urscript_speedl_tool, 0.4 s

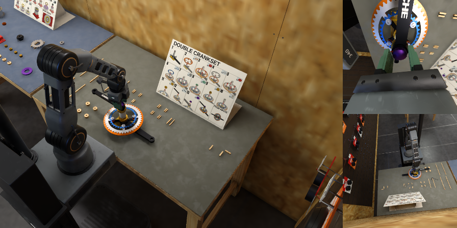R -235 1110 966, 0 100 0, 35 0 94, 38. Base. Camera 1273, 0 78 63, 100 0 0

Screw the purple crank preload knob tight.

speedl(in_tool([0.000, -0.002, 0.001, 0.00, 0.00, -2.03]), a=5)
rq_move(152)
set_base([0.000, 0.000, 0.000])
